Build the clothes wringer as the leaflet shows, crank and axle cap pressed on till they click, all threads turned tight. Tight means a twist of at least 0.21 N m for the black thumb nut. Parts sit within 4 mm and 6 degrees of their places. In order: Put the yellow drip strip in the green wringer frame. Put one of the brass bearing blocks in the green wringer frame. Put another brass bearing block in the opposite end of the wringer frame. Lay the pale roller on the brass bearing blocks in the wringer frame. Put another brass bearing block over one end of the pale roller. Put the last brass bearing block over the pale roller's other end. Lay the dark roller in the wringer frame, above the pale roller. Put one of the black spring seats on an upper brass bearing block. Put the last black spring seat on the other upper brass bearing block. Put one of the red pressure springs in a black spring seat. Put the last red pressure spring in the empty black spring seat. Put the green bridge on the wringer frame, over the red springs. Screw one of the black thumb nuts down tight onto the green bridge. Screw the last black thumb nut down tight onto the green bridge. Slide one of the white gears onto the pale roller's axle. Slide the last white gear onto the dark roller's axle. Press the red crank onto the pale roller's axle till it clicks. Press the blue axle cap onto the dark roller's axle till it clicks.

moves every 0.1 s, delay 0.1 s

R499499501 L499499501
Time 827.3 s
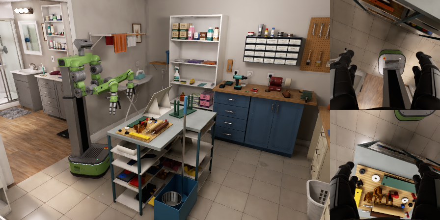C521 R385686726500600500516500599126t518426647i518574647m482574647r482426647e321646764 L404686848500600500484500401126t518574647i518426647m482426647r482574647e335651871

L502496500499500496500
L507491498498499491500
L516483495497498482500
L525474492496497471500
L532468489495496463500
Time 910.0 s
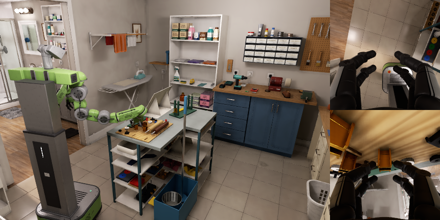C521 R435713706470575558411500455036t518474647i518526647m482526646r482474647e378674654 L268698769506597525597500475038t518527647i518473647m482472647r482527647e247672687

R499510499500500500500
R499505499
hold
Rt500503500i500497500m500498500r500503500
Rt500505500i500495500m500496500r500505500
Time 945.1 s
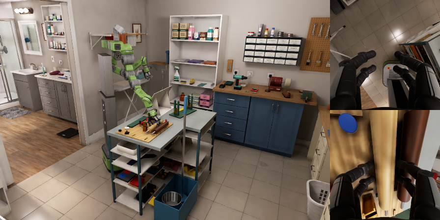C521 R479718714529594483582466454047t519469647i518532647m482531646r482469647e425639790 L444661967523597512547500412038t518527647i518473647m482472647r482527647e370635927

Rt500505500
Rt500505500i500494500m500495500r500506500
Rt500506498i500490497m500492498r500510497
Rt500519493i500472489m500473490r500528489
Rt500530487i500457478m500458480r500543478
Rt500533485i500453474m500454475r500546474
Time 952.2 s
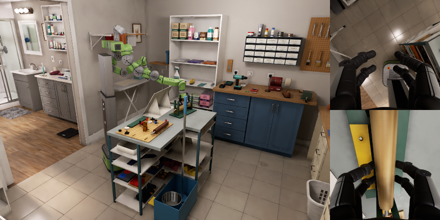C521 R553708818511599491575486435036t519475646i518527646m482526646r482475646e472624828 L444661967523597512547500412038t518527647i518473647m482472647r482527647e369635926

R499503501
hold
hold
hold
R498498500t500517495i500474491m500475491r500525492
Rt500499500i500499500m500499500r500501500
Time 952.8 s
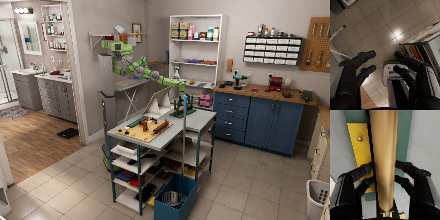C521 R553710818511599490575486435036t519475646i518527646m482526646r482475646e473623828 L444661967523597512547500412038t518527647i518473647m482472647r482527647e369635926

Ri500501500m500501500r500499500
Rt500499500i500501500m500501500r500499500
Rt500499500i500501500m500501500r500499500
Rt500498500i500502500m500502500r500499500
Rt500494500i500507500m500506500r500494500
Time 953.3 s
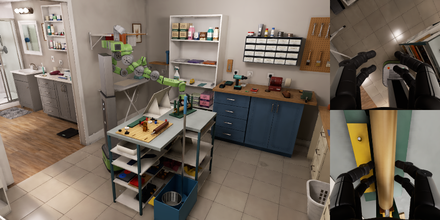C521 R553710818511599490575486435042t519471646i518529647m482529646r482471647e473623828 L444661967523597512547500412038t518527647i518473647m482472647r482527647e369635926

Ri500506500
Ri500504500
hold
R497496501
R497491501
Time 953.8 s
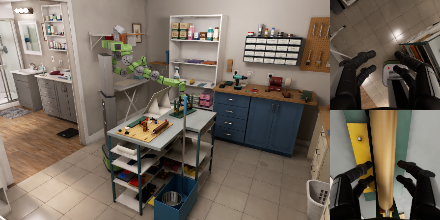C521 R553710818511599490575486435053t519466646i518534647m482534646r482466647e472623828 L444661967523597512547500412038t518527647i518473647m482472647r482527647e369635926

R498479500
R498464500
R498449500
R498440500501500500500e495485500
R498436499t500505500i500495500m500495500r500505500 Le503503501
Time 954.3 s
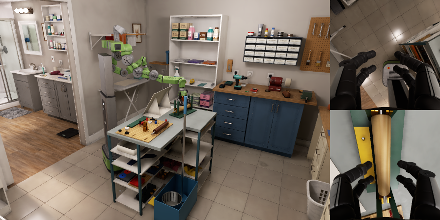C521 R553693818511599491575485435053t519466646i518534647m482534646r482466647e468620828 L444661967523597512547500412038t518527647i518473647m482472647r482527647e369635926

R497437498
R491447491499499502500i500495500r500505500
R483461480499498502500t500505500i500495500m500495500r500505500
R472479468499498503500t500503500i500494499m500495500r500505499
R464493457499497504500t500514496i500479493m500480494r500521493
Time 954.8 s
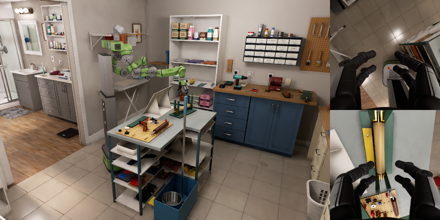C521 R550669814511599490576486436042t519471646i518529647m482529646r482471647e466613826 L444661967523597512547500412038t518527647i518473647m482472647r482527647e369635927

R459502451499496504500t500502499i500496499m500497499r500504499
R458506450499496504500t500498501i500504501m500503501r500496501
R459510451499496504500e477516483
R460514451498497504500e479518484 Le502500501
R460517452498497504500r500498501
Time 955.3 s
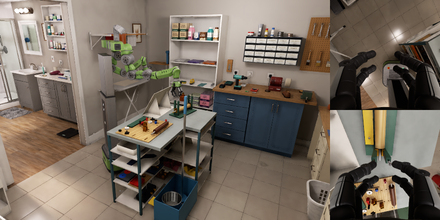C521 R529670787506599489581489442035t519474646i518525646m482525646r482475646e451621816 L444661967523597512547500412038t518527647i518473647m482472647r482527647e370636927

R460517453498496503500
R460518453498496503500
R460518453498496504500
R460518453498497504500
R460519453498497503500
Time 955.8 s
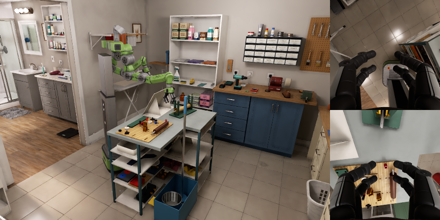C521 R511678765501599487585492447036t519474647i518526646m482526646r482474647e443627809 L444661967523597512547500412038t518527647i518473647m482472647r482527647e370636927

R460518453497497503500
R460518453497496503500
R460518453497496503500
R460518453497496503500
R461518453497496503500
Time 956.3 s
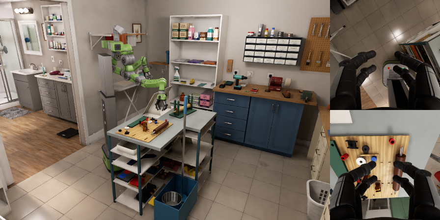C521 R491689740497599484588495453036t519474647i518526646m482526646r482474647e435632801 L444661967523597512547500412038t518527647i518473647m482472647r482527647e370636927

R461517453497496503500
R461517453498497503500
R461518453497497502500
R462517454497496502500
R462516456497496503500
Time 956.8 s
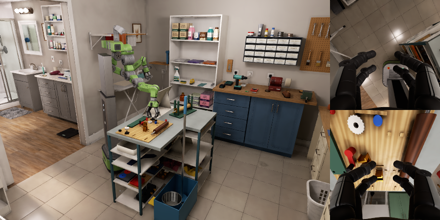C521 R469700712493598480591498460036t519474647i518526646m482526646r482474647e430635788 L444661967523597512547500412038t518527647i518473647m482472647r482527647e370636927

R469513463497497502500
R478509475
R488504486498499501500
hold
R499499500499500500500
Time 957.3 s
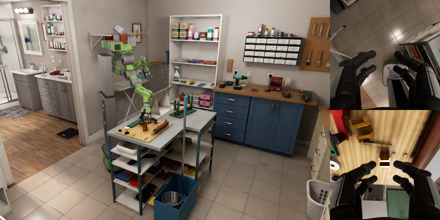C521 R457705698490597477593500464036t519474647i518526646m482526646r482474647e428634781 L444661967523597512547500412038t518527647i518473647m482472647r482527647e370636927

hold
hold
hold
R500499500
R500500500
R500500500
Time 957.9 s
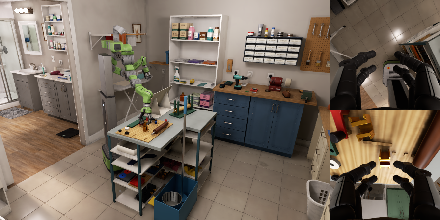C521 R457705698491597476593500463036t519474647i518526646m482526646r482474647e428634781 L444661967523597512547500412038t518527647i518473647m482472647r482527647e370636927

hold
hold
hold
R499503501
R498507502500501500500
R498513502
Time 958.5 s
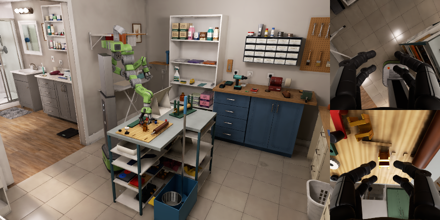C521 R457706698490597476593500463036t519474647i518526646m482526646r482474647e428634781 L444661967523597512547500412038t518527647i518473647m482472647r482527647e370636927

R499517502
R499518501
R499514500
R499509501
R499505501
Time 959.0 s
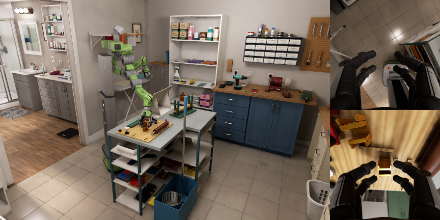C521 R457715698490597477593500462036t519474647i518526646m482526646r482474647e429635780 L444661967523597512547500412038t518527647i518473647m482472647r482527647e370636927

hold
Rt500503500i500498500m500498500r500503500
Rt500505500i500496500m500495500r500505500
Rt500505500r500505500
Rt500505500i500496500m500495500r500505500
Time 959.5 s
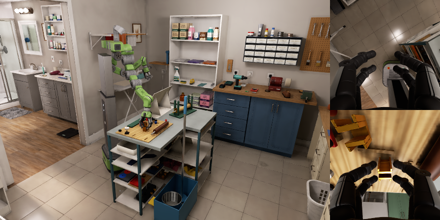C521 R457715698490597476593500463030t519478647i518524646m482523646r482477647e429636780 L444661967523597512547500412038t518527647i518473647m482472647r482527647e370636927

Rt500505500i500496500m500495500r500506500
Rt500501500i500500501m500499500r500501500
Rt500507497i500489497m500489496r500512496
Rt500515493i500477491m500477490r500522490
Rt500520491i500470486m500470486r500530486
R499497500
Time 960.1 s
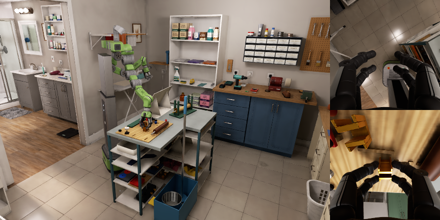C521 R457716698490597476593500463024t519481646i518521646m482520646r482480647e429636780 L444661967523597512547500412038t518527647i518473647m482472647r482527647e370636927

R499493501i500472487r500528487
R499486501m500472487
R500479502
R504472506500498500500
R509469514500495500500
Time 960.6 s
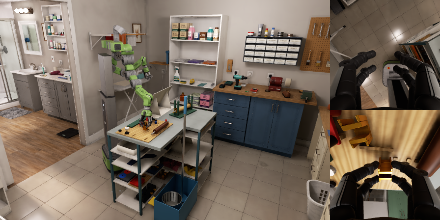C521 R457711698490597476593500463023t519482646i518520646m482520646r482481646e428635781 L444661967523597512547500412038t518527647i518473647m482472647r482527647e370636927

R520470527500491500500e501507522 Le500499500
R529472539500486500500
R535474546500483500500
R537475549500482500500
R538476550501482500500
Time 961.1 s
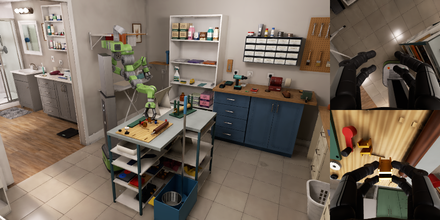C521 R471696716496596474599500484023t519482646i518520646m482520646r482481646e428638796 L444661967523597512547500412038t518527647i518473647m482472647r482527647e370635927

R538476550501481500500
R538476549501481500500
R537475549501481500500
R537475550501481500500
R538475550501481500500
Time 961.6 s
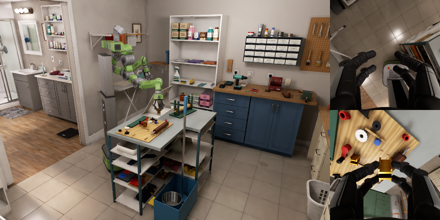C521 R491684741504597474599500517023t519482646i518520646m482520646r482481646e431637808 L444661967523597513547500412038t518527647i518473647m482472647r482527647e370635927

R538475550501482500500
R538475550500482500500
R538476550500481499500
R538475550501481499500
R537475549501481500500
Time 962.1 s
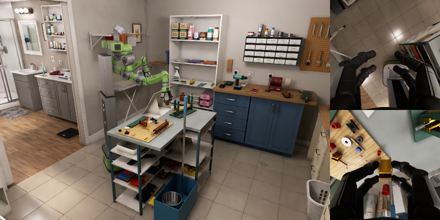C521 R511672767512596477588500548023t519482646i518520646m482520646r482481646e437632815 L444661967523597512547500412038t518527647i518473647m482472647r482527647e369635927

R537475549501482500500
R536476547501482500500
R533477544501484499500
R524482533500487499500
R515488522500492499500
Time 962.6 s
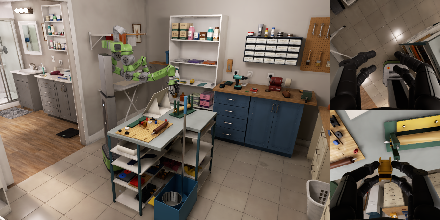C521 R529660791518597482569500572023t519482646i518520646m482520646r482481646e448625820 L444661967523597512547500412038t518527647i518473647m482472647r482527647e369635927

R505494510
R500496503
R498498500500499500500
hold
hold
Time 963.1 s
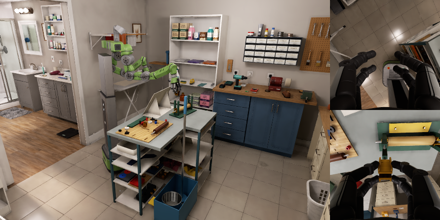C521 R532658794519597483565500576023t519482646i518520646m482520646r482481646e449624821 L444661967523597512547500412038t518527647i518473647m482472647r482527647e369635927

R498504501
R497511501
R496523500501499500500
R496531500
R497530500
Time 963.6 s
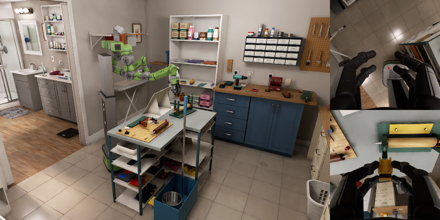C521 R532666794519597484565500576023t519482646i518520646m482520646r482481646e447628821 L444661967523597512547500412038t518527647i518473647m482472647r482527647e369635927

R498522501
R499513501
R499507501
R498504501
R498502501
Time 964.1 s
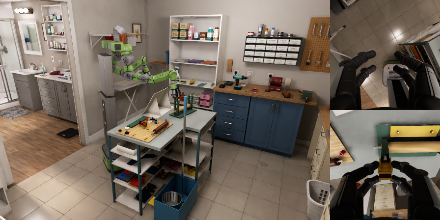C521 R532675794519597484564500576023t519481646i518520646m482520646r482481646e446631821 L444661967523597512547500412038t518527647i518473647m482472647r482527647e369635927

hold
hold
hold
hold
R498505500t500517493i500475489m500475489r500525489
R498514500t500513495i500479492m500479492r500521492
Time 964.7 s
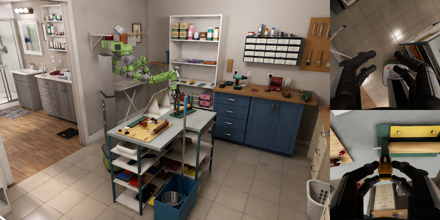C521 R532677794519597484564500576023t519481646i518520646m482520646r482481646e446632822 L444661967523597512547500412038t518527647i518473647m482472647r482527647e369635927

R498526501t500511496i500482493m500482494r500517494
R498535501t500510497i500484494m500485495r500515495
R498535501t500509497i500486495m500487495r500514495
R498529501t500508497i500488496m500488496r500513496
R498518501m500489496r500512496
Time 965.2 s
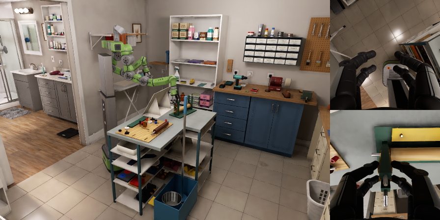C521 R532693794519597484565500576024t519481646i518521646m482520646r482480647e445638822 L444661967523597512547500412038t518527647i518473647m482472647r482527647e369635927

R498508501t500507498i500489496m500489497r500511496
R498501501m500490497
R498499501i500490497
Rt500507498r500510497
hold
